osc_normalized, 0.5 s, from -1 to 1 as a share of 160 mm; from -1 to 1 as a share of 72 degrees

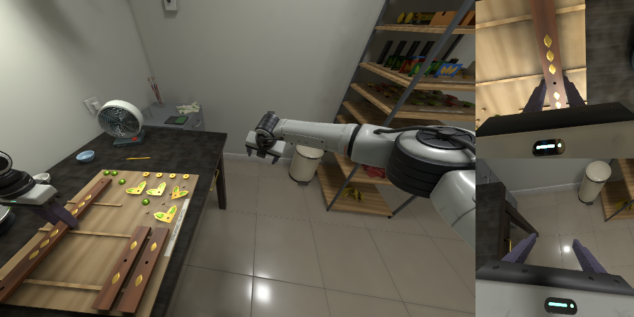R 689 -21 86, 52 0 -85, -22 -97 -14, 96. L 332 606 36, 0 0 -100, -6 100 0, 44. Base. Camera 154 12 530, 75 10 -65, 14 -99 0

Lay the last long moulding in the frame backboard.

[0.000, 0.000, 0.000, 0.000, 0.000, 0.000, -0.50, -0.313, 0.090, 0.286, 0.000, -0.002, -0.036, 0.47, 0.000, 0.000, 0.000]
